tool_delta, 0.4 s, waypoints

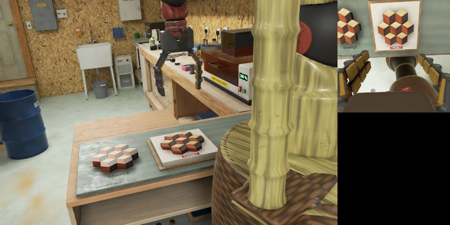R 17 244 851, 0 100 0, 97 0 26, 108. Base. Camera 499, -3 35 94, 100 7 0

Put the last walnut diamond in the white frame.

R500500500500500500524 B500500500
